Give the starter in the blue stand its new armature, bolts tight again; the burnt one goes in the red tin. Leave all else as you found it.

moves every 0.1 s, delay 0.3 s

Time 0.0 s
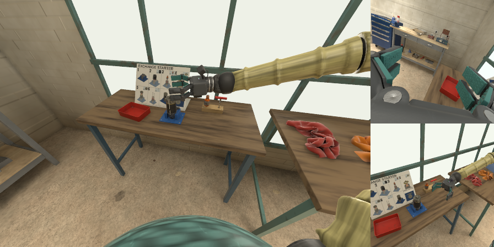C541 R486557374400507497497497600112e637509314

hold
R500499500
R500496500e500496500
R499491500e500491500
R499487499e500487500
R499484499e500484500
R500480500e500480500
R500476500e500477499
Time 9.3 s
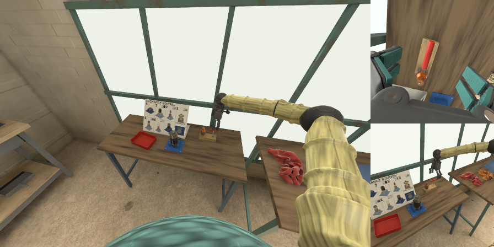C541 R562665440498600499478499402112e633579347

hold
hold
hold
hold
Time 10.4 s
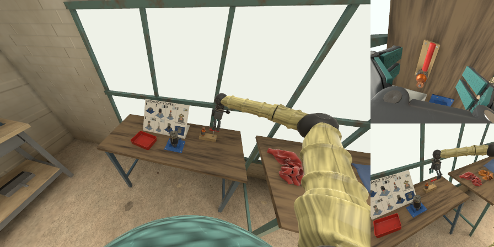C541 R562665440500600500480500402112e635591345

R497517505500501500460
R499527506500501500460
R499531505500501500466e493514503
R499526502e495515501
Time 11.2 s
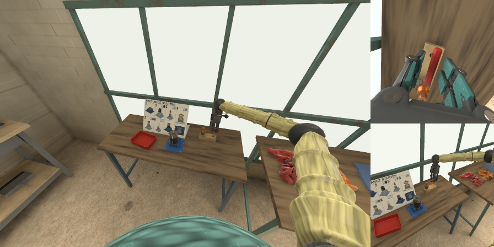C541 R562679442500600499477499403040e632601346

R500500499500500500460
hold
hold
R499499500
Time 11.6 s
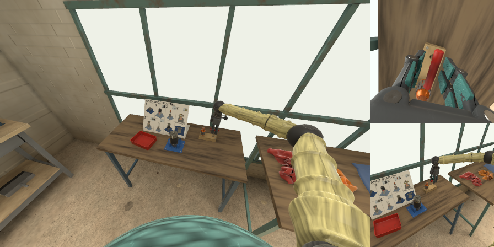C541 R562682442500600500477500403040e631603346

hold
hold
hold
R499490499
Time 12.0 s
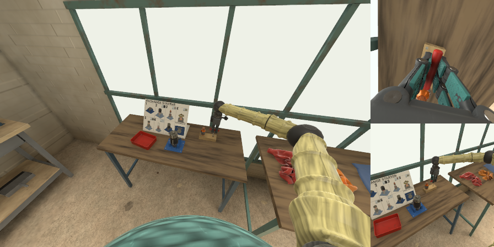C541 R562682442500600500477500403014e632603346

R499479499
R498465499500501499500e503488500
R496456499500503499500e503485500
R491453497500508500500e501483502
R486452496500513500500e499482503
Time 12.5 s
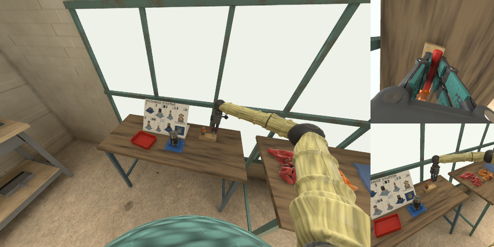C541 R562678442500600500477500403015e632600346

R482452495500515500500e496482505
R480453495499515500500e494482506
R476458493499516500500e491483508
R471464492500517500500e489484509
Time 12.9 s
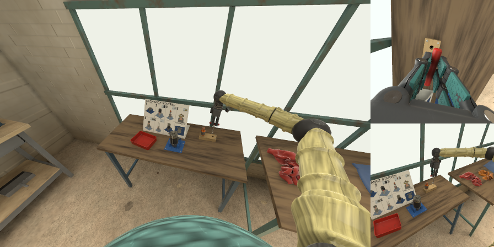C541 R559659441500600501466501406015e633594346

R465473491500518500500e486488510
R460482489500518500500e482495512
R456490488500517500500e481498512
R454497487500517500500e477499514
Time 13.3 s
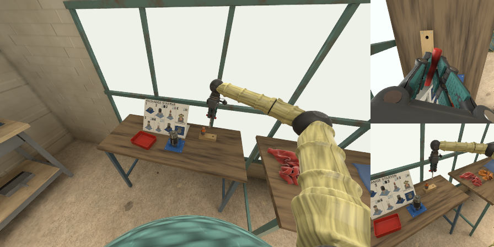C541 R549639438500600500444500417015e630585349

R454500487500517500500e476500514
R453499487500518501500e476500513
R453502486500518501500e475503513
R453500487500517500500e471501514
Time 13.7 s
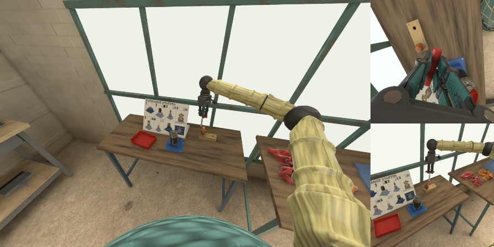C541 R530635433501600500424501435015e621584355

R453503486500517500500e471504513
R453503487500517501500e471503512
R456505488500517501500e472503511
R461504489500515500500e472503510
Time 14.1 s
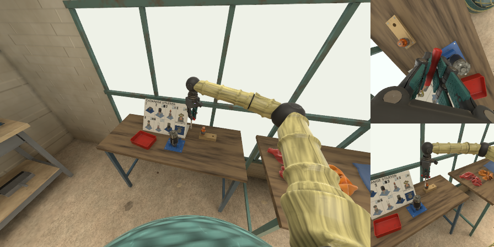C541 R510635427501600500409501458015e610584360

R470503491500511500500
R480502494500511501500
R491501497500525501500e494501502
R498499499500541500500e499503500
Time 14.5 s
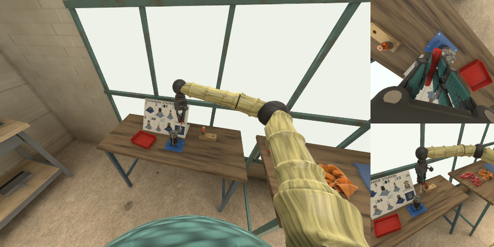C541 R491637421501600500402500481015e597585365

R500499500500548500500e500502500
R500500500500549500500e500501500
R500500500500540500500
R500499500500526500500e500500500
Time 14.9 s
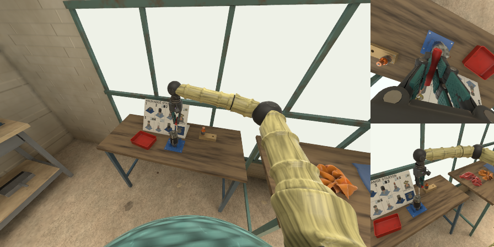C541 R486638420500600500402500519015e593586366

R500500499500513500500
hold
hold
hold
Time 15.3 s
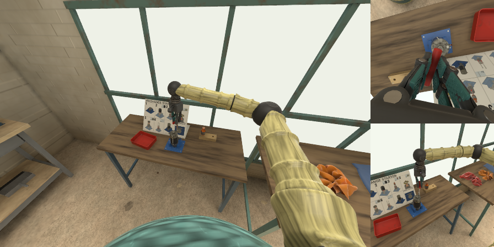C541 R486638420500600500428500570015e594587366

R497501498
R495503497
R496505497
R497506498500501500500
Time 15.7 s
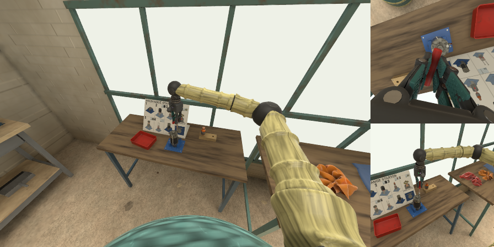C541 R486638420500600500431500573015e594586366

R498508499
R499509499e499510500
R499511500e501511499
R499513500
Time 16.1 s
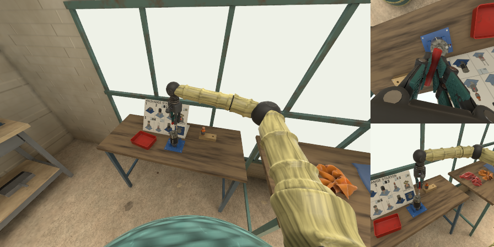C541 R484638419501600501432500573015e592586367

R499515499
R499517499
hold
hold
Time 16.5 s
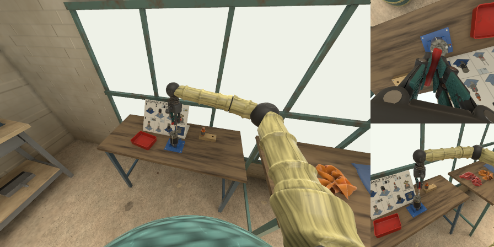C541 R484639419501600501432500573015e592588367

R500515500497499501500
R500512500
R502509503497499501500
R504506505
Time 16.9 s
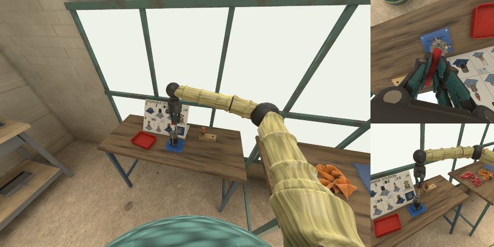C541 R484639419500600501432499573015e592588367

R504505505
hold
hold
hold
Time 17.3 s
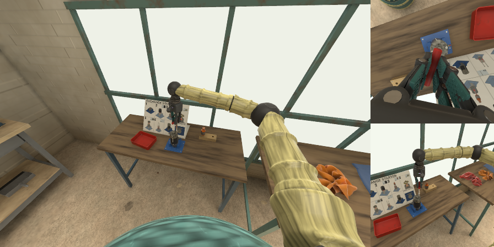C541 R485639420499600497431501572015e593588367

R500506499
R499507498
R499509497
R499511498
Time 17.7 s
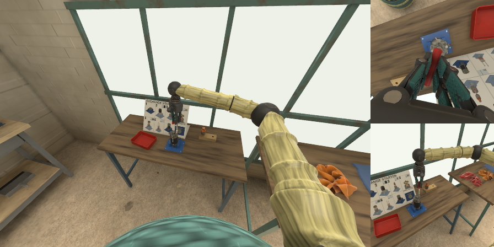C541 R485639421499600498431501572015e593588367

R500513499
R500514499e499511500
R500516499
R500518499
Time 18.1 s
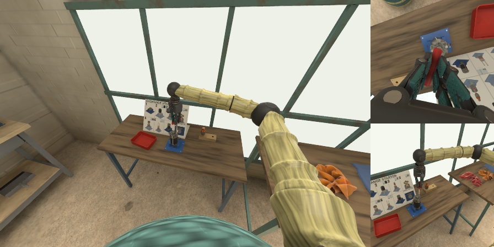C541 R485639420500600500431500572015e593587367

R500520499
R500522500
hold
hold
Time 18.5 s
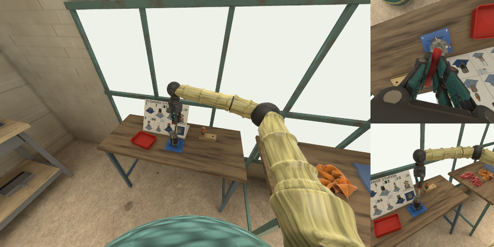C541 R485638420500600500431500572015e592588367

R500518499
R500515498499500499500
R502511502
R504508506
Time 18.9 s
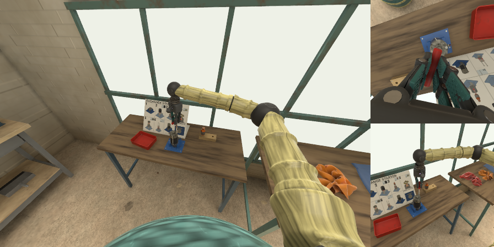C541 R485639420499600500431500572015e592588367

R504507506
hold
R501504500
hold
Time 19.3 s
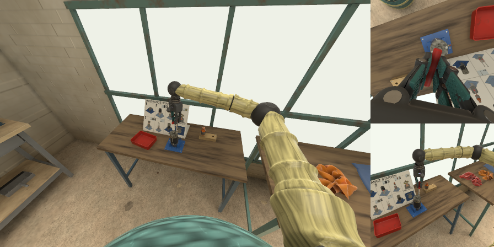C541 R485638421499600498431501572015e593587367

hold
hold
R500501501
hold
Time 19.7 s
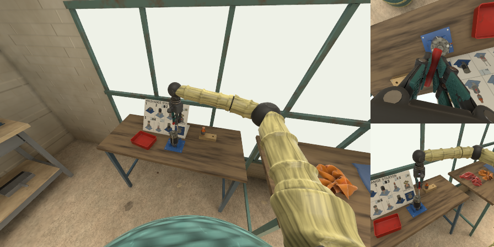C541 R486640421500600499431501572015e593588366

hold
R498498497
R496496495e497503501
R496498495e497503501
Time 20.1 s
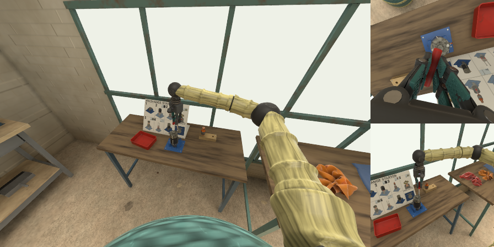C541 R486640421500600499431501572015e593588366

R497503497
R497504498
R498504498
R498505498
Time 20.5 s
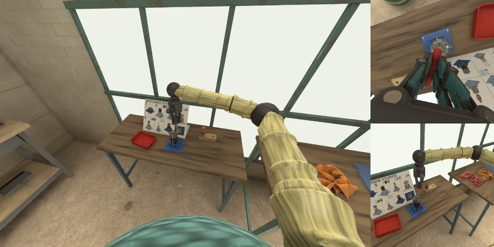C541 R485640419501600500431501572015e592588366

R498507498
R498509499
R498511499
hold
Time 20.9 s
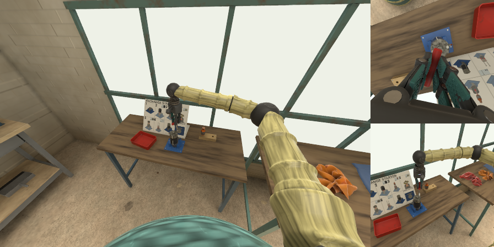C541 R485640419501600500431501572015e592588367

hold
R499505499
R499499499e500504500
R499494499
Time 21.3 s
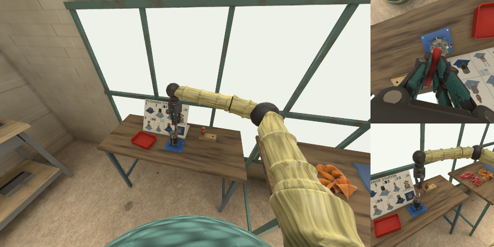C541 R485640420501600501431500572015e592588367

R500490499
R499492498498500501500
R498497498497501500500
R497501499497501500500
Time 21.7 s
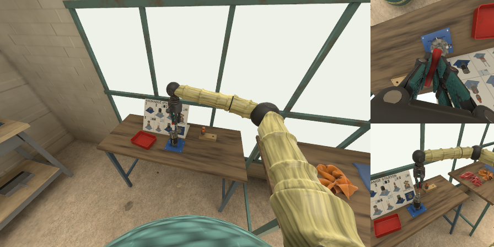C541 R485639419501600499431501572015e592588366

R498501499498501500500
R499499498
R499499498
hold
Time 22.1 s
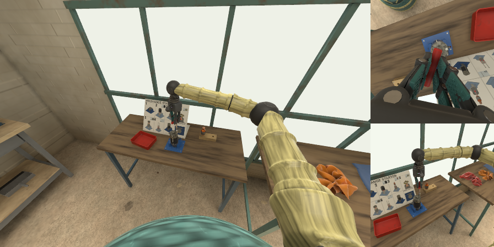C541 R484638419500600495432503573015e591587366

R499500500499500500500
hold
hold
hold
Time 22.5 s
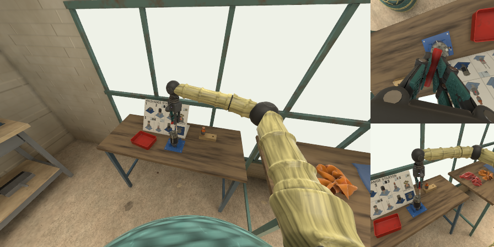C541 R484637418500600495432504573015e591587367

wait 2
R499501500
R499502499
R499503499
R500503500
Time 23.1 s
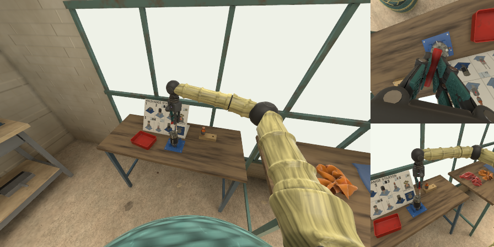C541 R484637418500600494432504573015e591587367

R500503500
R500503499
R499504499
hold
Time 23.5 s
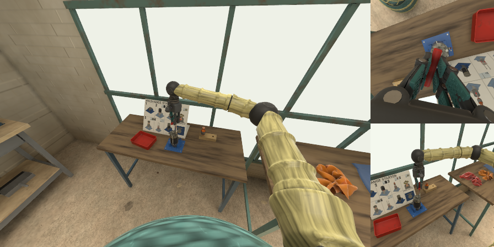C541 R484639418500600494432504573015e591587367

hold
hold
hold
R500500499500500500510
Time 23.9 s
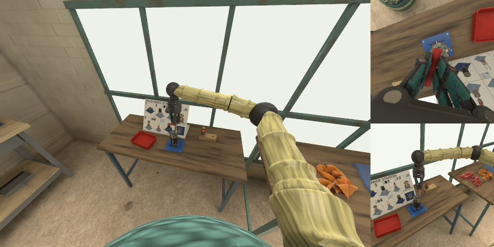C541 R484640418500600495432504573015e591588367

R500500499499500500508
Re499504500
hold
R500500500500500500500
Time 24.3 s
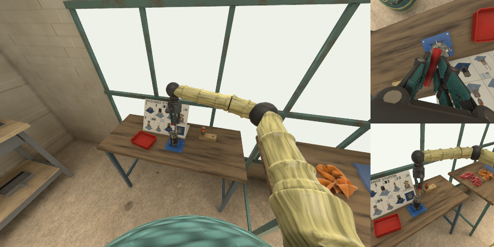C541 R484640418500600495432504573025e591588367

R501502500502500500500
R501504500503500500500
R501505500504500500500
R501505501504500500500
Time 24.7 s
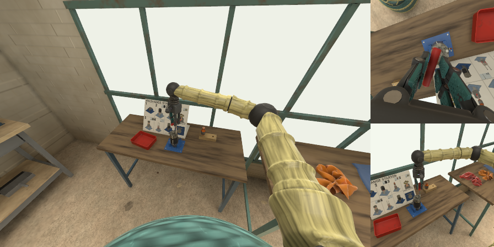C541 R484640418500600495432504573023e591589367

R501503501
hold
hold
R500500500500500500477
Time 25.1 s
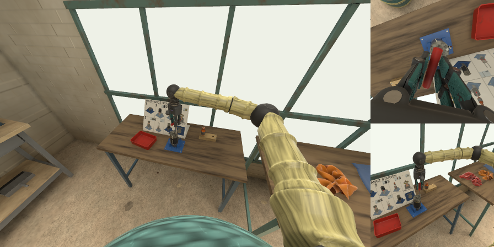C541 R484642419500600500432500573023e592589366

hold
hold
hold
hold
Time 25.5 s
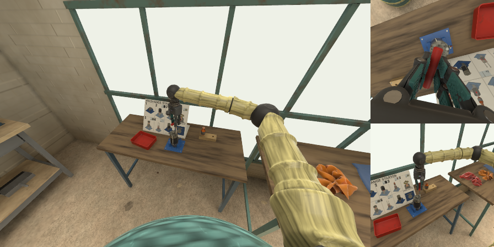C541 R484643419500600500432500573015e593589366

hold
R499500499500478500500e500500500
R499501500500457500500e500499500
R499501500500449500500e500499500
R499501499500449500500e500500500
R499501499500448500500e500499500
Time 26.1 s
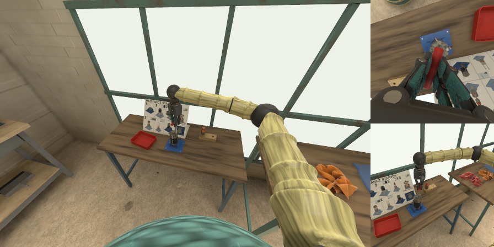C541 R484642419500600500423500564014e593589366

R499501499500448500500e500499500
R499501499500448500500e500500500
R499501499500448500500
R499501499500448500500e500499500
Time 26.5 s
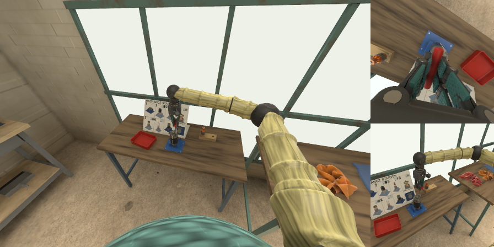C541 R484643419500600500400500492014e592588366

R500501499500448500500e500502500
R500501499500448500500
R500501499499449500500e500500500
R500501499499448500500
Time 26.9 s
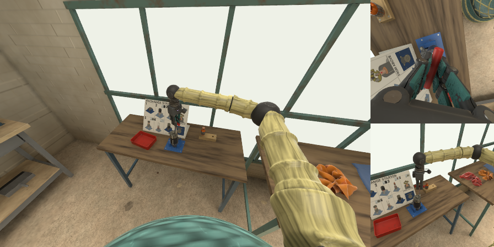C541 R484643418500600500435501424014e592587366

R500501499499448500500e500501500
R500501499500448500500
R500501499500448500500e501499500
R500501500499449500500e500503500
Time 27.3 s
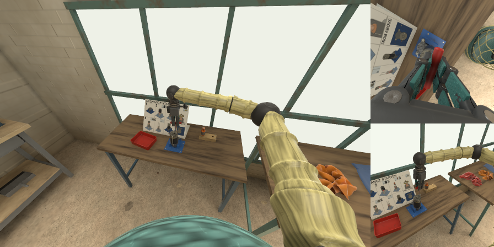C541 R484643418500600500507500400014e593587366

R500501500499449500500
R500501500499449500500e500498500
R500501499500448500500e500503500
R500501499500448500500
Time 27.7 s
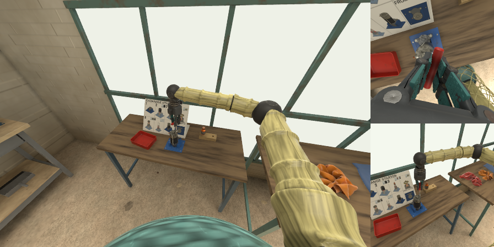C541 R484642418500600501575500434014e593585366

R500501500499449500500e500500500
R500501500499448500500e500503500
R500501500499448500500e500501500
R500501500499450500500e500499500
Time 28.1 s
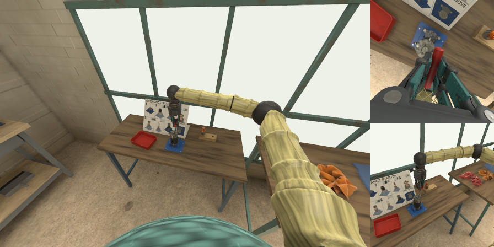C541 R485643418500600501600500506014e593585366

R500498500499468500500
R500494500499492500500
R500492499499514499500e499499500
R500494499500530499500e499500501
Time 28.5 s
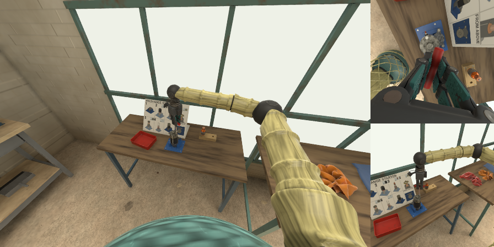C541 R485642419500600501567500574014e593585366

R499498499501541500500e500500500
R500500499500548500500e500502500
R500498500500551500500
R499502498500551500500e500501500
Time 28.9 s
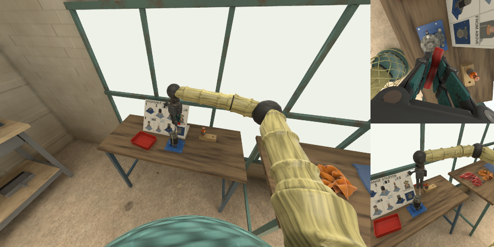C541 R485640419500600500576500565014e593584366

R498498499501551500500e500502500
R499499500500552500500e500502500
R500499500500552500500e500500500
R499500499500552500500e500501500
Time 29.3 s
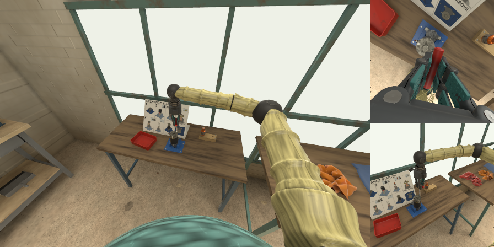C541 R485641418500600500600500496014e593584366

R499499500500551500500e499501500
R499500500500551500500e499503500
R499499500500551500500
R499502499500552500500e500503500
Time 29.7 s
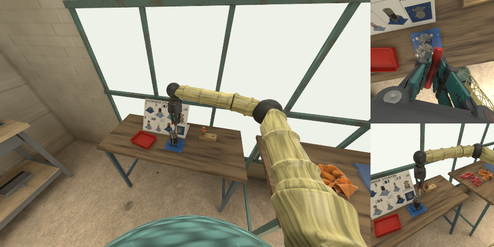C541 R484639418500600500568500427014e593583366

R499498500500552500500
R500500500500552500500e500501500
R500498501500552500500e500501500
R500501500500552500500e500503500
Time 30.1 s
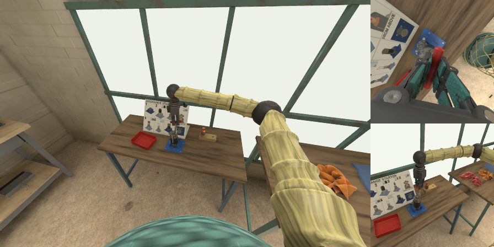C541 R484641418500600500497500400014e593585366

R499500500500552500500e499503500
R499499500500551500500e499503500
R500499500500551500500
R500500500500552500500e500501500
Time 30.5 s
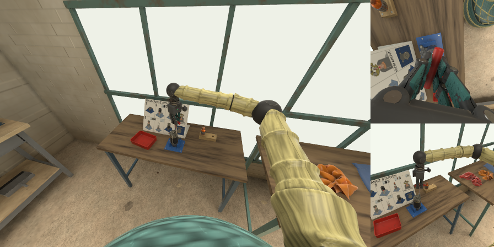C541 R484639418500600500427500431014e593585366

R500499501500552500500e500502500
R500500501500552500500e500502500
R500499500500551500500e502502499
R500499499500552500500e502502499
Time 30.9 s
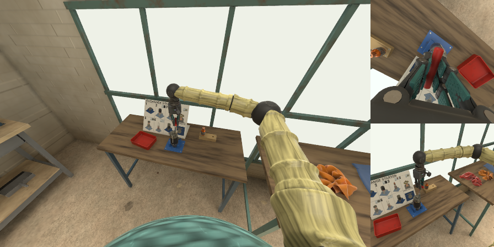C541 R484640419500600500400500502014e593586366

R501500500500551500500e500502500
R501501500500550500500e500503500
R500501500500534500500
R500503499500514500500
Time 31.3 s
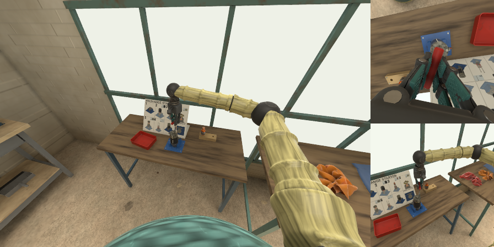C541 R484640419500600500430500571014e593587366

R499505499
R500506500
R500504500
hold
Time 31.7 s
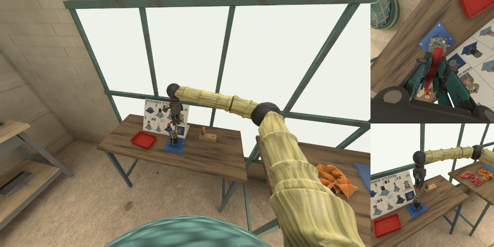C541 R485641419500600500473500596014e593587366

hold
R499501499500479500500e500501500
R499501500500458500500e500500500
R499501500500450500500e500499500
